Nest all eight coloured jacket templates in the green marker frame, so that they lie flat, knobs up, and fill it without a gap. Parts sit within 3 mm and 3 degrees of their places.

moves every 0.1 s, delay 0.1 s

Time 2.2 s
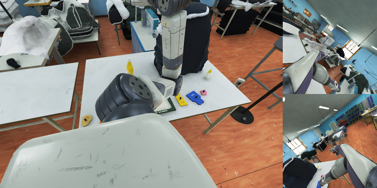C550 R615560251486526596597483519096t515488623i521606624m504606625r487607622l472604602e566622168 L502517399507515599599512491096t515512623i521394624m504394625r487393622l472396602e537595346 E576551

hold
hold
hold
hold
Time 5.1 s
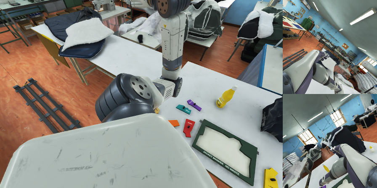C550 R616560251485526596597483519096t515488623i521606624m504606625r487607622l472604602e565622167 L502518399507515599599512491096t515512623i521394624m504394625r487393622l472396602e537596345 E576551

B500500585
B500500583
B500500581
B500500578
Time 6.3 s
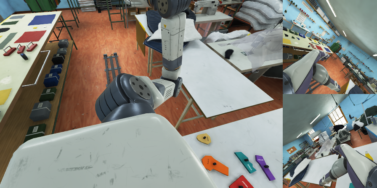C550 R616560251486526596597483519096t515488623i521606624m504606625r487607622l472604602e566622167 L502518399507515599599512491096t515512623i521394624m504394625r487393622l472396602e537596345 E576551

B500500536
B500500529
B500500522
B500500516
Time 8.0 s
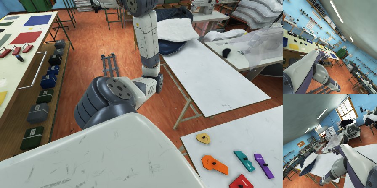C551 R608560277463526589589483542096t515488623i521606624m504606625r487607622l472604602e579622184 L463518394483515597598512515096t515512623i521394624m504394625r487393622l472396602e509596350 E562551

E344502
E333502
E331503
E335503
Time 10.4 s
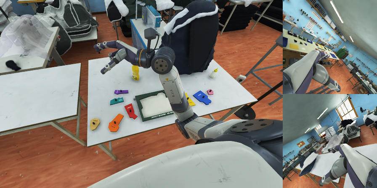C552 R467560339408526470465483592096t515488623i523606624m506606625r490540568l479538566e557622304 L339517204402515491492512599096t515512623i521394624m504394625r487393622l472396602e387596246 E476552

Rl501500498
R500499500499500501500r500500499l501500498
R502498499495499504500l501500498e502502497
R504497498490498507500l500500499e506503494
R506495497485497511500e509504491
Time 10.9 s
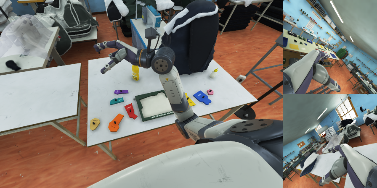C552 R467559339408523469465484592096t515488623i523606624m506606625r490540566l479539560e557622303 L339517204402515491492512599096t515512623i521394624m504394625r487393622l472396602e387596246 E476552

R509492497480497515500e511506488
R513489498474496519500e513507485
R518487501469495523500e515508482
R524486504463494526500e518508479
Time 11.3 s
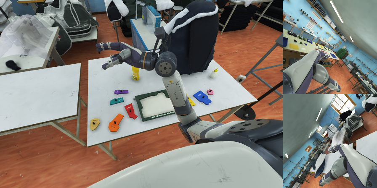C552 R470556338407496463463502593096t515488623i523606624m506606625r490540566l479538560e561624299 L339517204402515491492512599096t515512623i521394624m504394625r487393622l472396602e387596246 E476552

R531486509459493529500e520508477
R538486514455492532500e522507475
R546489521452491535500e523506472
R553494527448490538500e524504470
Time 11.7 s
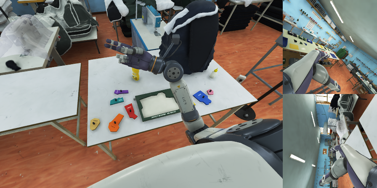C552 R483548342423443472447533578096t515488623i523606624m506606625r490540566l479538560e569627290 L339517203402515491492512599096t515512623i521394624m504394625r487393622l472396602e387596246 E476552

R560502533446489541500e525502469
R565511537445489544500e526501468
R569520540445489546500e526499467
R571530540445490548500e525496467
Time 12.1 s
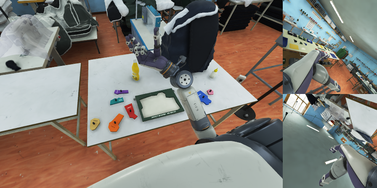C552 R507546356466408521417540539096t515488623i523606624m506606625r490540566l479538560e579628278 L339517203402515491492512599096t515512623i521394624m504394625r487393622l472396602e387596246 E476552

R572541537447492550500e525494467
R570549531450494551500
R568557526452496553500
R563560518455499552500
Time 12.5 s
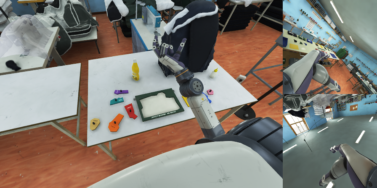C552 R537562373514441580401495513096t515488623i523606624m506606625r490540566l479538560e590625266 L339517203402515491492512599096t515512623i521394624m504394625r487393622l472396602e387596246 E476552

R557562510459503550500e521488473
R552561503463505548500e520486475
R545558497467508545500e518487478
R539553492471510541500e516487481
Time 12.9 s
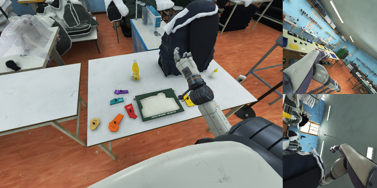C552 R561589379532511594424444533096t515488623i523606624m506606625r490540566l479538560e599620255 L339517203402515491492512599096t515512623i521394624m504394625r487393622l472396602e387596246 E476552

R532547488474511537500e515487484
R527540487478511532500e513488486
R522534486482510527500e511489488
R517527488486509521500e509491491
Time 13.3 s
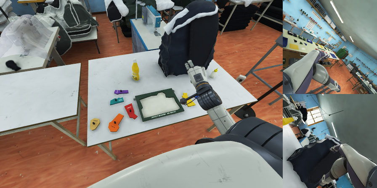C552 R575610374525559577464432564096t515488623i523606624m506606625r490540566l479538560e606615248 L339517203402515491492512599096t515512623i521394624m504394625r487393622l472396602e387596246 E476552

R513520490489507515500e507493494
R508513493492505510500e505495496
R504507496496503505500e502497498
Re501499500
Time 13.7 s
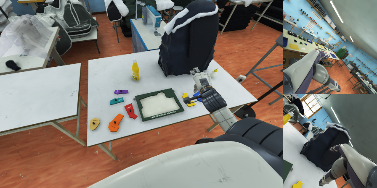C552 R580620369516575564487438577096t515488623i523606624m506606625r490540566l479538560e608612245 L339517203402515491492512599096t515512623i521394624m504394625r487393622l472396602e387596246 E476552

hold
R500500500500500500500
hold
Rt500503501i500496501m500496500
R503501501498501500500t500512501i500485501m500488500
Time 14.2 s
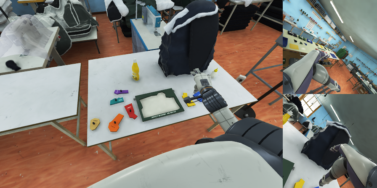C552 R580620369516576563489438578096t515488623i523605624m506606625r490540566l479538560e609612245 L339517204402515491492512599096t515512623i521394624m504394625r487393622l472396602e387596246 E476552

R508503502496503501500m500488500
R517508505493507502500t500513500i501489500m500488500
R526514508489511504500t500511500i501489500m500488500
R536522512484516506500t500513500i500488500m500488500
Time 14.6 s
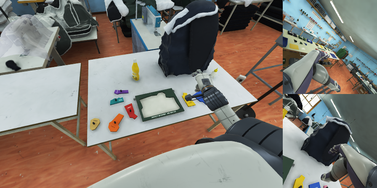C552 R585623370518581556495444582073t515502624i524589625m506592625r490540566l479538560e610611247 L339517203402515491492512599096t515512623i521394624m504394625r487393622l472396602e387596246 E476552

R543529514481520509500t500514500i500489500m500488500
R547536515480522511500t500511500i500489500m500488500
R547541514480522512500t500509500i500495500m501493500
R543544513482521513500t500502500i500496500m501495500
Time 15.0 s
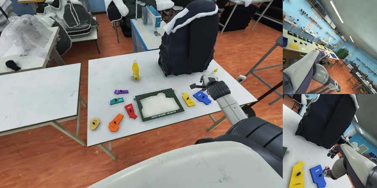C552 R602635375518594529524468591043t515517624i524574626m506576625r490540566l479538560e611611258 L339517203402515491492512599096t515512623i521394624m504394625r487393622l472396602e387596246 E476552

R540546512483521514500t500502500m500497500e496501534
R533542510486518513500i500497500m500498500l500501499
R526535508489515511500t500508499i499495499m500496499r500500498l500501498
R516526504494510507500t500502500i500499500m500499500r500501500l500500499
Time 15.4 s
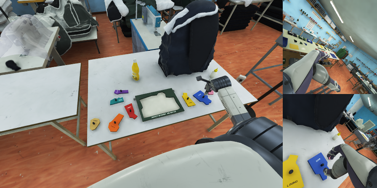C552 R616653378504600504552495585037t515520624i524571626m506572625r490540566l479539560e610612271 L339517203402515491492512599096t515512623i521394624m504394625r487393622l472396602e387596246 E476552

R508517502i500501500r500500501
R503509500r500500501l500500501
R501503500m500501500
Ri500501500
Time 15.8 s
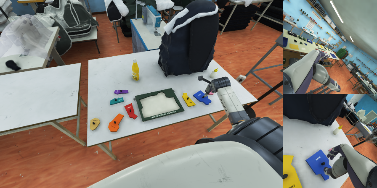C552 R619659379499600500557500582034t515522624i524571625m506571625r490540566l478539559e608613275 L339517204402515491492512599096t515512623i521394624m504394625r487393622l472396602e387596246 E476552

hold
hold
R499506501t500505500i500495500m500495500
R499513502499500500500
R499520503t500505500i500495500m500495500
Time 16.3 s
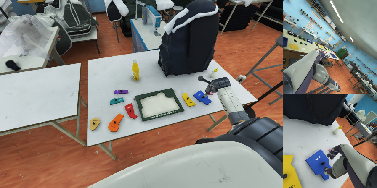C552 R619660379500600500557500582033t515523624i524571625m506571625r490540566l478539560e608613275 L339517203402515491492512599096t515512623i521394624m504394625r487393622l472396602e387596246 E476552

R499522502t500504500i500495500m500495500
R499519501t500504500i500495500m500495500
R500512500t500504500i500495500m500495500
R500505500500500499500t500504500i500494500m500495500
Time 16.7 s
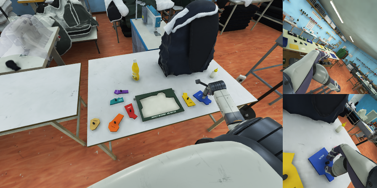C552 R619668380500600499557501582020t515529624i524564626m506564625r490540566l478539560e605615276 L339517203402515491492512599096t515512623i521394624m504394625r487393622l472396602e387596246 E476552

Rt500504500i500494500m500495500
Rt500504500i500494500m500495500
R500500500t500505500i500494500m500495500
Rt500505500i500494500m500495500
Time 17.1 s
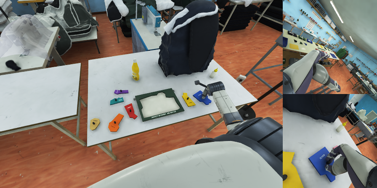C552 R619669380500600499557500582009t515534624i524557626m506558625r490540566l478539560e604615276 L339517203402515491492512599096t515512623i521394624m504394625r487393622l472396602e387596246 E476552

Rt500503500i500495500m500495500
Rt500504499i499498499m500498499
Rt501510496i499496497m499496497r500500498l501500498
Rt501516494i498495497m499494496r500500497
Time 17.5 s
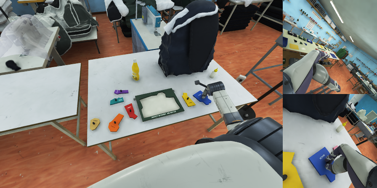C552 R619669380500600499557500582003t515535625i524553626m507555626r490540566l478539560e604615277 L339517203402515491492512599096t515512623i521394624m504394625r487393622l472396602e387596246 E476552

Rr500500497l501500497
Ri498494498m500493497r500500497
R500498500r500500497l501500497
R500494500r500500497
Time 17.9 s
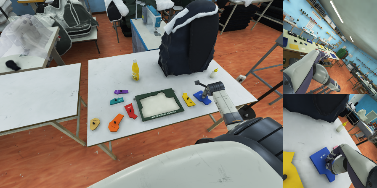C552 R619669380500600499557500582001t516538624i523553625m506555625r490540563l479539557e604615276 L339517204402515491492512599096t515512623i521394624m504394625r487393622l472396602e387596246 E476552

R500488500
R500478500r500500497l500500498
R500472500
R501473500
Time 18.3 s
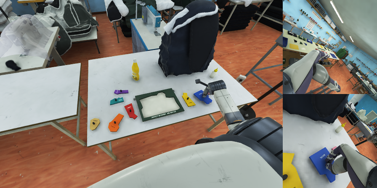C552 R619665379500600499557500582001t516538624i523553625m506555625r491540560l479539554e606614276 L339517203402515491492512599096t515512623i521394624m504394625r487393622l472396602e386595246 E476552

R500482500m499492496r499501498l500501498
R500491500
hold
R500499500t500512496r500502499l500501499
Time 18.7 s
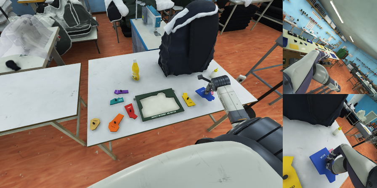C552 R619657380500600499557500582001t516538624i523553625m505555625r490540557l479540552e608612276 L339517203402515491492512599096t515512623i521394624m504394625r487393622l472396602e387596246 E476552

hold
hold
R496499499500496500500t500510497m501494497r500501499l500501500
R490498498501492500500t500508497i499495498m501495497
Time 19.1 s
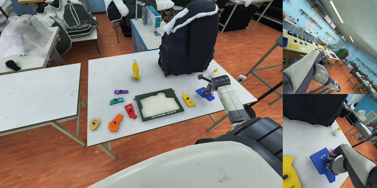C552 R619657380500600499557500582001t515538624i523553625m505554625r490542556l478541551e608612276 L339517203402515491492512599096t515512623i521394624m504394625r487393622l472396602e387596246 E476552

R480497495501484500500t500507498i499496499m500496498e510493489
R472496492501476500500i500497499
R462495490501467500500t499506498
R456495489501461501500r500500501
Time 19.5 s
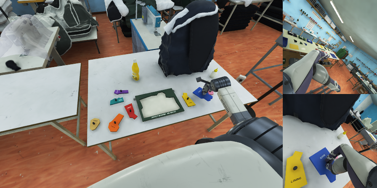C552 R612656378501600500539499592002t515537624i524553626m506555625r490543556l478542551e611610272 L339517204402515491492512599096t515512623i521394624m504394625r487393622l472396602e387596246 E476552

R452494488500457501500i499498499l501499501
R453495488500457501500
R454495488501456502500m500496498r500500501
R456496489501456502500t500505498l500500501
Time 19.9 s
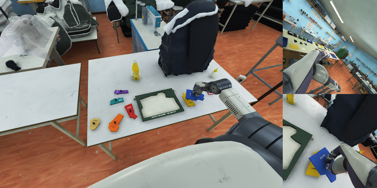C552 R594654373500600501485499599002t515537624i524552625m506555625r490543557l479541552e619602269 L339517204402515491492512599096t515512623i521394624m504394625r487393622l472396602e387596246 E476552

R457496490501456502500r500500501e510480520
R457497489500457502500e502489524
R450498488500458502500
R440498485500458502500
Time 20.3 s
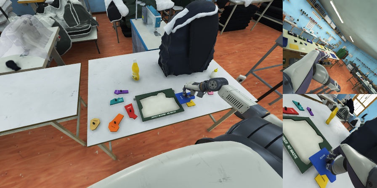C552 R577653369498600501433498574002t515537624i524552625m506555625r490542558l478541552e624594276 L339517204402515491492512599096t515512623i521394624m504394625r487393622l472396602e387596246 E476552

R435500484500458502500
R435501484499457502500
R439504486499456501500
R442505487499456501500
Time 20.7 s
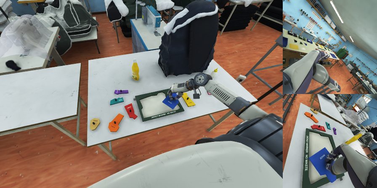C552 R553653362496600499403496525002t515537624i524552625m506555625r490543558l478541553e617597289 L339517204402515491492512599096t515512623i521394624m504394625r487393622l472396602e387596246 E476552

R444507487499456501500
R447507487499457501500
R451508489499460501500
R458508490499464501500
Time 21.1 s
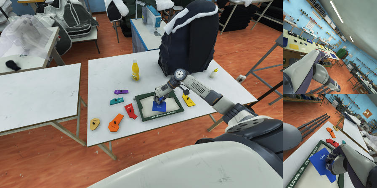C552 R531656357497600496406495466002t515537624i524552625m506555625r490543558l478541553e600604304 L339517203402515491492512599096t515512623i521394624m504394625r487393622l472396602e387596246 E476552

R469510493499474501500
R480513495499483500500
R490514497500492500500
R495513498
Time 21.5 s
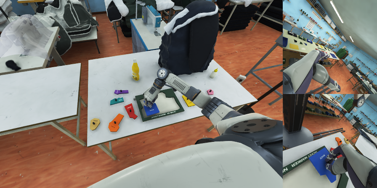C552 R518660354498600493426494433002t515537624i524552625m506555625r490543558l478541553e584607313 L339517204402515491492512599096t515512623i521394624m504394625r487393622l472396602e387596246 E476552

R499509499t501505499r500499501l501499501
hold
hold
Rt500505499
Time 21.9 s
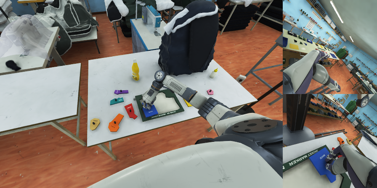C552 R516664353498600493428494431002t515536624i524552625m506555625r490542559l479540553e582608313 L339517203402515491492512599096t515512623i521394624m504394625r487393622l472396602e387596246 E476552

hold
R499500501500502499500
R497501504501506498500
R497502504501507498500
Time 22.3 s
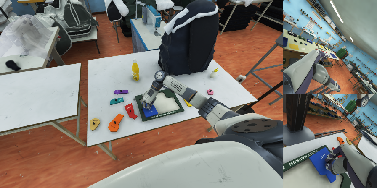C552 R516664353498600493427494432002t515536624i524552625m506555625r490542559l479540553e582608313 L339517204402515491492512599096t515512623i521394624m504394625r487393622l472396602e387596246 E476552

R498502502
R500503500500501499500
R500505500
R500506500
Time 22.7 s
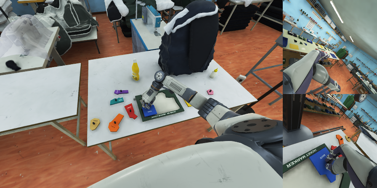C552 R516665354500600494423496436002t515536624i524553625m506555625r490542559l479540553e582609313 L339517204402515491492512599096t515512623i521394624m504394625r487393622l472396602e387596246 E476552

R499504500
R498502499
R497501498
R496500498
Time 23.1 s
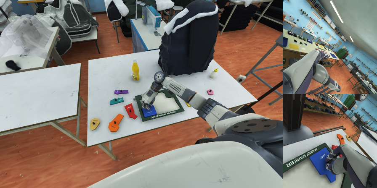C552 R515667354500600494423497436002t515536624i524553625m506555625r490542559l479540553e581609313 L339517204402515491492512599096t515512623i521394624m504394625r487393622l472396602e387596246 E476552

R496500497
R497501498
R499502498
R500502499
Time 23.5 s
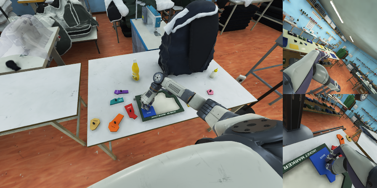C552 R514667353500600494423497436002t515536624i524553625m506555625r490542559l479540553e581610313 L339517203402515491492512599096t515512623i521394624m504394625r487393622l472396602e387596246 E476552

hold
R500501500
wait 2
Rt500504499i500499500m500498499
R500500500t500501500m500499500
R500499500t500499500i500501500m500501500
R500498500t500497500i500503500m500503500
R500494500t500495500i500506500m500505500
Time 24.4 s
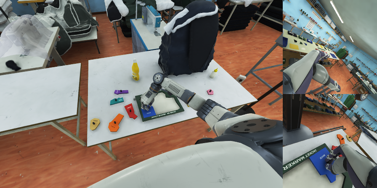C552 R514667353500600494423497436003t515535625i524553625m506555625r490542559l479540553e581610313 L339517203402515491492512599096t515512623i521394624m504394625r487393622l472396602e387596246 E476552

R499488500t500484500i500517500m500517500r500500502l500500502
R496479499t500488500i500517500m500515500r500500503l500498503
R489473495m500510500r500500504
R473474487501500500500l500499503
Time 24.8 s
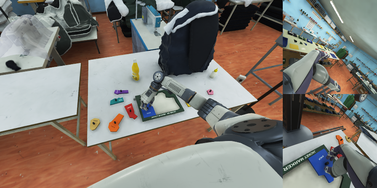C552 R513663353500600494423497436030t515523625i524567625m506569625r490541561l479540555e582609313 L339517204402515491492512599096t515512623i521394624m504394625r487393622l472396602e387596246 E476552

R458481479501501500500i500501500
R446488474502501500500r499500502
R443493473l500500502
R442497473502501500500
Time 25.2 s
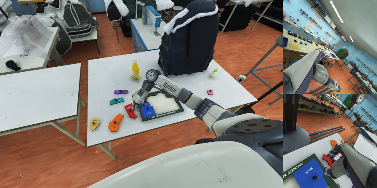C552 R499655346500600496422498437036t515521624i524572625m506572625r490541564l479539558e576611314 L339517204402515491492512599096t515512623i521394624m504394625r487393622l472396602e387596246 E476552

R443501473r500499501
R444504473502501500500
R447507474l501501500
R454510478502501501500r500500501
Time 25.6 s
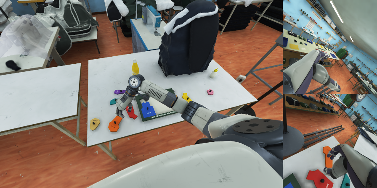C552 R477655335501600498422500438036t515521624i524572625m506572625r490541565l478538559e562615313 L339517204402515491492512599096t515512623i521394624m504394625r487393622l472396602e387596246 E476552

R466512483
R480513490
R491511495
R498507499
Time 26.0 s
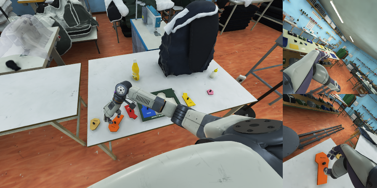C552 R462659328500600500421500438036t515521624i524572625m506572625r490541566l479539559e552617311 L339517204402515491492512599096t515512623i521394624m504394625r487393622l472396602e387596246 E476552

R500503500
hold
R500500500
hold
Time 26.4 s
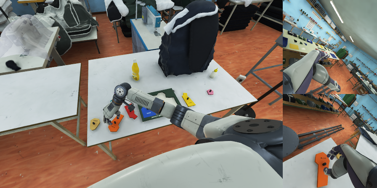C552 R461661328500600500421500438036t515521624i524572625m506572625r490541566l479539559e551617310 L339517203402515491492512599096t515512623i521394624m504394625r487393622l472396602e387596246 E476552

R500503500t500505500i500495500m500495500
R499508500
R499514499t500505500i500495500m500495500
R499518500t500505500i500495500m500495500
R500517500t500504500i500495500m500495500
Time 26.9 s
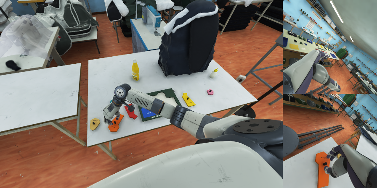C552 R461664328500600500421500439026t515526624i524567625m506567625r490541566l479539559e550618310 L339517204402515491492512599096t515512623i521394624m504394625r487393622l472396602e387596246 E476552

R500513500t500504500i500495500m500495500
R500508500t500504500i500495500m500495500
Rt500504500i500495500m500495500
Rt500505500i500494500m500495500
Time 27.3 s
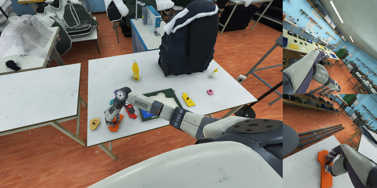C552 R461669327500600500421500439015t515531625i524561626m506561625r490541566l479539559e550619308 L339517204402515491492512599096t515512623i521394624m504394625r487393622l472396602e387596246 E476552

Rt500505500i500494500m500495500
Rt500505500i500494500m500495500
Rt499505500i500494500m500495500
Rt500503499i499498499m500499499
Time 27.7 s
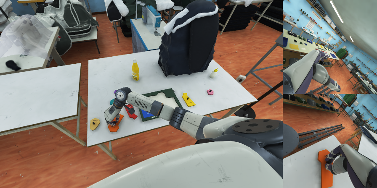C552 R461670328500600500421500438004t516536625i524555626m506556626r490541566l479539559e550619308 L339517203402515491492512599096t515512623i521394624m504394625r487393622l472396602e387596246 E476552

Rt500509497i498497498m500497498r500500498l500500499
Rt501514494i498495496m500494496r500500497l500500497
Rt502513495i499497497m500495497
Rt502510497i500498498r500500497l501500497
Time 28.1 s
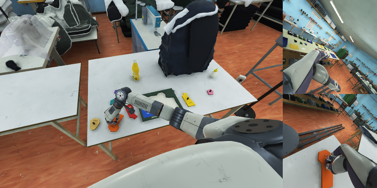C552 R461670328500600500421500438002t515537624i523552626m506555625r490541565l479539558e550619308 L339517204402515491492512599096t515512623i521394624m504394625r487393622l472396602e387596246 E476552

R500499500t501509497i499497498r500500497
R500496500l501501498
R500491500t500508497r500500497l500500498
R500483500
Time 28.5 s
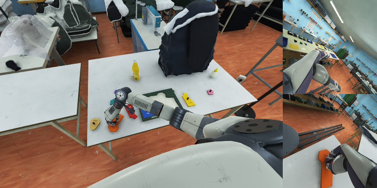C552 R461669327500600500421500438002t516538624i524554625m506555625r490540561l479540555e550619308 L339517204402515491492512599096t515512623i521394624m504394625r487393622l472396602e387596246 E476552

R500474500t500509497i499495498r500501497l500500498
R499472500r500501497l500501498
R499477500t501511496m500494497
R500487500t501513496i499494498m500493497r500501498l500501499
